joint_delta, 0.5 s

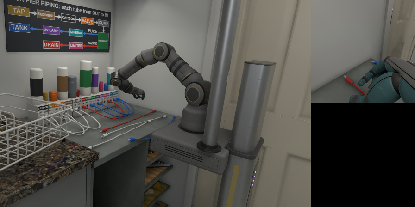R joints 12 49 14 81 121 -88 14, 499 -190 99, 28 -64 -71, -91 -40 1, 12, tips 13 22 104, 13 57 106, 5 36 62. Torso joints 580. Base. Camera -292 973 447, 49 -84 -26, -85 -52 9

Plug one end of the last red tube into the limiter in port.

R557566468411598419576501t501499500i500500500m500500500 B500500500
